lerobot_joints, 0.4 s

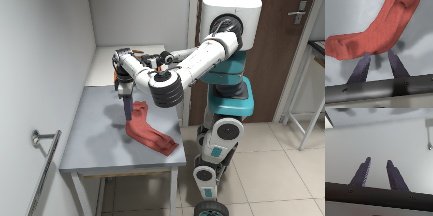R joints 2 20 -36 107 -162 7 -162, 511 11 934, 77 63 -3, -59 74 31, 44. L joints 71 60 -83 114 77 -85 62, 404 269 883, 0 0 -100, -14 99 0, 48. Torso joints 403. Base. Camera 125 1096 1564, 13 -79 -60, -99 -16 0
{"right_j1.pos": 1.7, "right_j2.pos": 20.4, "right_j3.pos": -36.2, "right_j4.pos": 106.5, "right_j5.pos": -162.4, "right_j6.pos": 7.1, "right_j7.pos": -162.0, "right_grip.pos": 35, "left_j1.pos": 70.6, "left_j2.pos": 59.8, "left_j3.pos": -83.0, "left_j4.pos": 114.1, "left_j5.pos": 77.2, "left_j6.pos": -85.1, "left_j7.pos": 62.3, "left_grip.pos": 38, "t1.pos": 403.5, "forward.pos": 0.0, "left.pos": 0.0, "turn_left.pos": 0.0}

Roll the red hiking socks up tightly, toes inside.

{"right_j1.pos": -1.2, "right_j2.pos": 21.8, "right_j3.pos": -35.9, "right_j4.pos": 105.1, "right_j5.pos": -163.1, "right_j6.pos": -3.0, "right_j7.pos": -162.8, "right_grip.pos": 35, "left_j1.pos": 70.6, "left_j2.pos": 59.8, "left_j3.pos": -83.0, "left_j4.pos": 114.0, "left_j5.pos": 77.2, "left_j6.pos": -85.1, "left_j7.pos": 62.3, "left_grip.pos": 38, "t1.pos": 403.5, "forward.pos": 0.0, "left.pos": -0.1, "turn_left.pos": 0.0}
